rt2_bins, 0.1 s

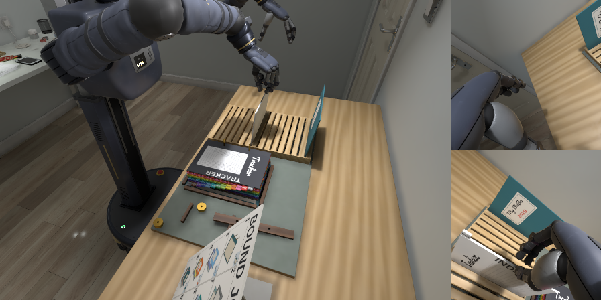R 527 27 190, 0 0 -100, 100 -5 0, 7, tips 15 36 124, 24 58 125, 7 58 125, -10 40 66, -21 39 59. L 514 325 249, 0 0 -100, -100 0 0, 96, tips 15 12 123, 21 -106 124, 4 -106 125, -12 -107 122, -28 -104 102. Base. Camera 634 -723 578, -23 72 -65, 96 29 -2

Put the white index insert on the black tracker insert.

0 128 128 125 128 128 129 236 128 128 128 128 128 128 128 128 128 128 128 128 128 128 128 128 128 128 128 128 128 0 128 128 128 128 128 128 128 128 128 128 128 128 128 128 128 128 128 128
